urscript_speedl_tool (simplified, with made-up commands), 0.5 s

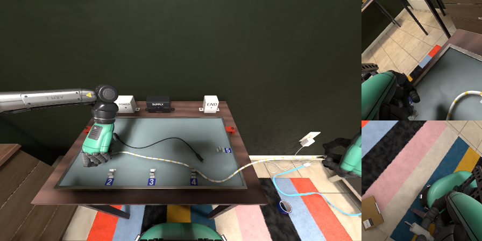R 432 339 172, 1 85 53, 1 53 -85, 0, tips 18 36 106, 19 57 107, 6 45 63, -10 43 56, -22 41 51. L -264 393 204, -1 100 -1, 28 1 96, 21, tips 17 -22 107, 17 -72 107, 6 -44 74, -10 -40 66, -21 -39 59. Base. Head 0 35. Camera 430, 0 72 69, 100 0 0

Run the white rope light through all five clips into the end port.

right: speedl(in_tool([0.000, 0.000, 0.000, 0.00, 0.00, 0.00]), a=5)
right: rq_move(254)
right: set_thumb([0.000, 0.000, 0.000])
right: set_index([0.000, 0.000, 0.000])
right: set_middle([0.000, 0.000, 0.000])
right: set_ring([0.000, 0.000, 0.000])
right: set_little([0.000, 0.000, 0.000])
left: speedl(in_tool([-0.033, 0.001, 0.002, 0.00, 0.00, -0.45]), a=5)
left: rq_move(200)
left: set_thumb([0.000, 0.000, 0.000])
left: set_index([0.000, 0.000, 0.000])
left: set_middle([0.000, 0.000, 0.000])
left: set_ring([0.000, 0.000, 0.000])
left: set_little([0.000, 0.000, 0.000])
set_base([0.000, 0.000, 0.000])
set_head([0.00, 0.00])
